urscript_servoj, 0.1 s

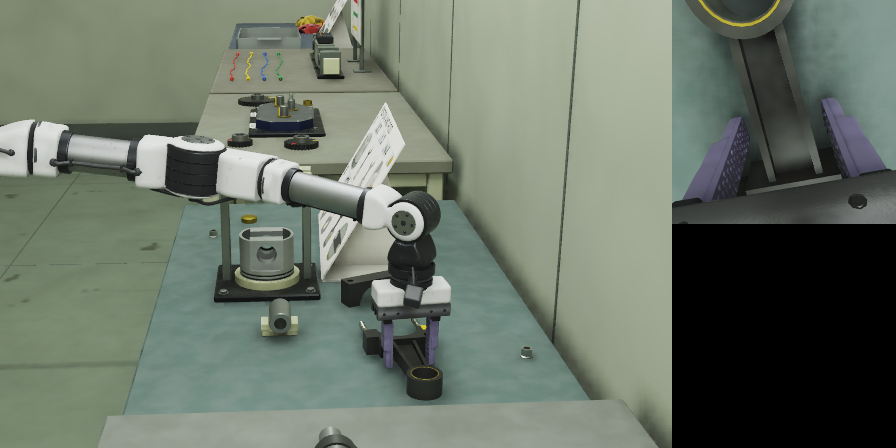R joints -5 83 91 36 93 84 52, 921 -165 14, 0 0 -100, -99 -12 0, 55. Torso joints 601. Base. Camera 721 -1473 641, 6 95 -30, 100 -7 0
servoj([-0.0799, 1.4519, 1.5869, 0.6309, 1.6278, 1.4670, 0.8998])
rq_move(128)
set_torso([0.601])
set_base([0.000, 0.000, 0.0000])

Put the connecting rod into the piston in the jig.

servoj([-0.0792, 1.4517, 1.5870, 0.6295, 1.6279, 1.4668, 0.9001])
rq_move(206)
